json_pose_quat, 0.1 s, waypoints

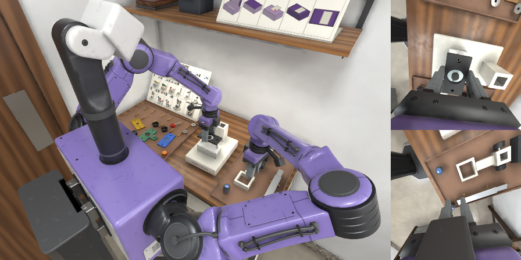R 450 -170 172, 0 0 -100, 100 0 0, 22. L 500 101 148, 0 1 -100, 98 22 1, 51. Base. Camera -64 -403 812, 53 55 -64, 72 -69 0
{"right": {"position": [0.450, -0.170, 0.172], "rotation": [0.000, 0.706, 0.708, 0.000], "gripper": 0.022}, "left": {"position": [0.500, 0.101, 0.148], "rotation": [0.003, -0.626, -0.780, -0.006], "gripper": 0.051}, "base": [0.000, 0.000, 0.000]}

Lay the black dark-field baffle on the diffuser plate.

{"right": {"position": [0.451, -0.171, 0.172]}, "left": {"position": [0.501, 0.101, 0.127], "rotation": [0.003, -0.623, -0.783, -0.003], "gripper": 0.041}, "base": [0.000, 0.000, -0.001]}
